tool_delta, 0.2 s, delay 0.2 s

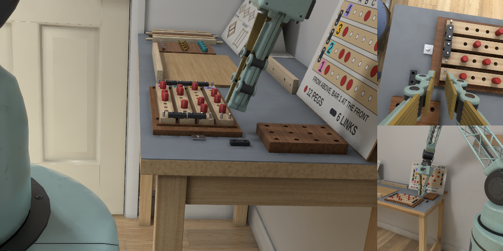R 109 252 948, -28 96 -1, -9 -1 100, 21. Camera 327, 2 32 95, 100 -6 0

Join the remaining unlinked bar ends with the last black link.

R501442506502468499500
